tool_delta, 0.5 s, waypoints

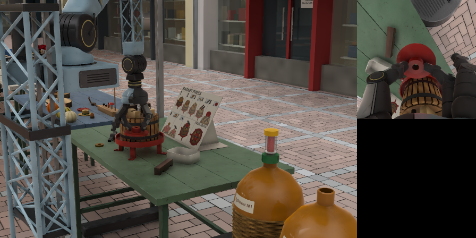R -194 516 2076, 0 100 0, -99 0 16, 34, tips 0 -32 176, 30 94 177, 0 26 177, -30 95 176. Camera 707, 0 23 97, 100 1 0

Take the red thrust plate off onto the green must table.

R508502594501500483486t500525491i500500500m500465484r500500500
